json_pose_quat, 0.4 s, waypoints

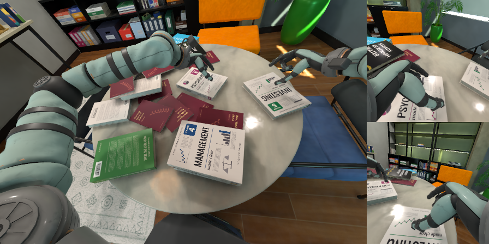R 709 -68 821, -7 66 -75, 91 35 23, 41, tips 13 3 105, 13 76 106, 5 37 63. L 672 136 821, -1 -72 -70, -97 -16 18, 41, tips 13 -3 104, 12 -76 105, 5 -36 62. Base. Head 24 36. Camera 276 35 1133, 45 32 -83, 37 -92 -16
{"right": {"position": [0.709, -0.068, 0.821], "rotation": [0.218, -0.494, -0.793, -0.283], "gripper": 0.041, "thumb": [0.013, 0.003, 0.105], "index": [0.013, 0.076, 0.106], "middle": [0.005, 0.037, 0.063]}, "left": {"position": [0.672, 0.136, 0.821], "rotation": [0.308, 0.725, -0.568, 0.237], "gripper": 0.041, "thumb": [0.013, -0.003, 0.104], "index": [0.012, -0.076, 0.105], "middle": [0.005, -0.036, 0.062]}, "base": [0.000, 0.000, 0.000], "head": [0.411, 0.625]}

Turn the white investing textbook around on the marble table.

{"right": {"position": [0.751, -0.128, 0.820], "rotation": [0.116, -0.476, -0.809, -0.326]}, "left": {"position": [0.632, 0.046, 0.823], "rotation": [0.416, 0.732, -0.485, 0.237], "thumb": [0.014, -0.003, 0.104], "middle": [0.005, -0.036, 0.063]}, "head": [0.410, 0.624]}
